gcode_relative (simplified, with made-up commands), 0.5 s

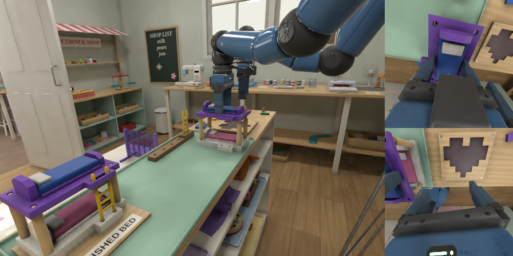R 539 -271 171, 1 1 -100, 24 -97 0, 94. L 553 -105 146, -1 0 -100, 7 -100 0, 66. Camera 220 589 329, 53 -78 -32, -83 -55 -5

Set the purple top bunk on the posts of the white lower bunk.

T2 G91 G1 X0.6 Y-0.2 Z-7.3 A0.0 B0.0 C0.0 S53.9
